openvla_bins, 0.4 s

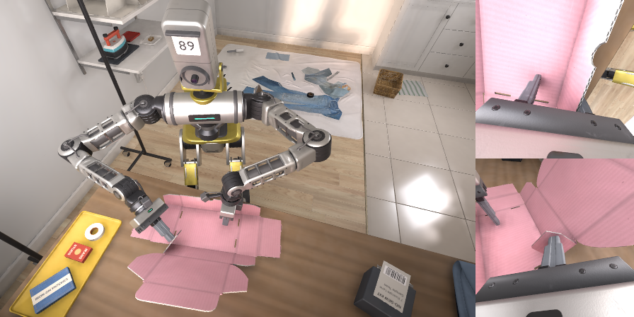R -221 255 807, 65 76 7, -47 48 -74, 0. L -40 209 919, -13 63 77, 14 -75 64, 53. Base. Camera 850, 0 -65 -76

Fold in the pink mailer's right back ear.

134 130 127 123 128 130 1 128 128 128 128 128 128 125 128 128 128
